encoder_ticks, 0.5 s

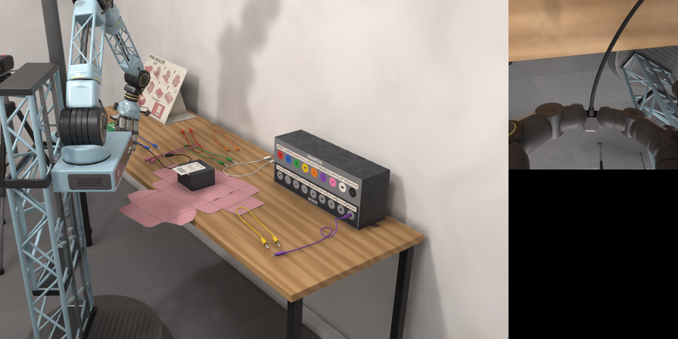R joints -93 36 -14 116 32 50 119, 61 522 122, -31 -21 -93, 46 -89 5, 9, tips 0 -19 159, 30 95 176, 0 14 161, -30 95 176. Torso joints 536. Base. Camera 611 -1929 1112, 1 91 -42, 100 -1 0
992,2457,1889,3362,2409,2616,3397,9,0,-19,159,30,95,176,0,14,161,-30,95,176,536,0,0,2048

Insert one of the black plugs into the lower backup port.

995,2454,1890,3357,2401,2635,3392,0,0,3,144,30,95,176,0,-17,138,-30,95,176,536,0,0,2048
